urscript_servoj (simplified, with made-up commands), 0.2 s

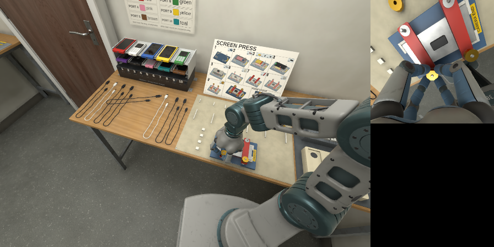R joints 58 -102 4 132 0 44 -141, 352 51 57, 1 0 -100, -100 -7 -1, 19, tips 0 -19 157, 19 0 157, 0 19 157, -19 0 157. Torso joints 530. Base. Camera 12 172 691, 59 8 -80, 13 -99 0
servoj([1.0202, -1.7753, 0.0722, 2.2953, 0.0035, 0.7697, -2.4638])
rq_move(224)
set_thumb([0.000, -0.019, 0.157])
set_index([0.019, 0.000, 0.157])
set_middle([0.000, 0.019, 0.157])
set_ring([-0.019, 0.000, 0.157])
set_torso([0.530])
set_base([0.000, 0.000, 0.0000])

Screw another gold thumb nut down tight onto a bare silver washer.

servoj([1.0275, -1.7859, 0.0699, 2.2928, 0.0073, 0.7751, -1.9311])
rq_move(248)
set_thumb([0.000, -0.004, 0.149])
set_index([-0.003, 0.000, 0.144])
set_middle([0.000, -0.001, 0.145])
set_ring([0.003, 0.000, 0.144])
set_base([0.000, 0.000, 0.0004])
